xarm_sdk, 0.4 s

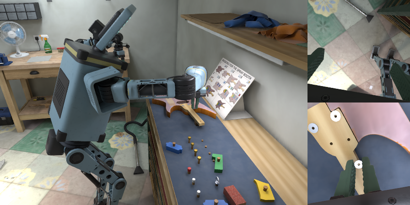R 557 -270 83, 0 -1 -100, 90 -43 0, 13. L 374 415 191, 1 0 -100, -2 -100 0, 110. Base. Camera -233 -1136 711, 45 77 -46, 86 -51 -2
right.set_servo_cartesian([556.9, -269.6, 83.1, 179.7, 0.3, 64.2])
right.set_gripper_position(101)
left.set_servo_cartesian([374.5, 414.9, 190.7, -179.9, -0.6, -1.0])
left.set_gripper_position(850)
base.move(0.0, 0.0, 0.0)

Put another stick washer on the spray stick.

right.set_servo_cartesian([566.0, -230.3, 83.3, 179.7, 0.2, 64.2])
right.set_gripper_position(1)
left.set_servo_cartesian([374.4, 414.9, 190.8, -180.0, -0.6, -1.0])
base.move(0.1, 0.1, 0.0)
